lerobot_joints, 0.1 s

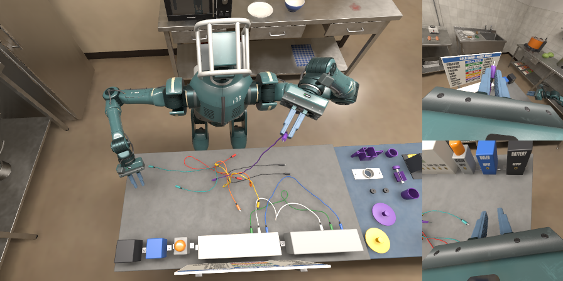R joints 119 105 -115 124 -96 56 3, 412 -412 176, 61 19 -77, 29 -96 0, 23. L joints 134 51 -70 100 -82 68 32, 433 143 644, 79 -54 -28, -56 -83 1, 11. Torso joints 368. Base. Camera 702 -68 1159, -45 1 -89, 6 100 -2
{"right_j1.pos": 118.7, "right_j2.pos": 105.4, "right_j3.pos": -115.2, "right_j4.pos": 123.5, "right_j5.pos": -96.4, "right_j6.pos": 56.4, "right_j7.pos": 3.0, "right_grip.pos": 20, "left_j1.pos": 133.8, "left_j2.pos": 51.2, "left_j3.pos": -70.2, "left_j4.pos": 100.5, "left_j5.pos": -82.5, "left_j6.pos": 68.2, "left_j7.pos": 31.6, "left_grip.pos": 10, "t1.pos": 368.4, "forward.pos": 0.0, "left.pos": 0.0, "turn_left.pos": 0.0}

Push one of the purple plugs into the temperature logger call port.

{"right_j1.pos": 118.7, "right_j2.pos": 105.4, "right_j3.pos": -115.2, "right_j4.pos": 123.5, "right_j5.pos": -96.4, "right_j6.pos": 56.4, "right_j7.pos": 3.0, "right_grip.pos": 20, "left_j1.pos": 135.8, "left_j2.pos": 48.9, "left_j3.pos": -69.4, "left_j4.pos": 95.1, "left_j5.pos": -82.3, "left_j6.pos": 70.4, "left_j7.pos": 29.7, "left_grip.pos": 0, "t1.pos": 368.5, "forward.pos": 0.0, "left.pos": 0.0, "turn_left.pos": 0.0}
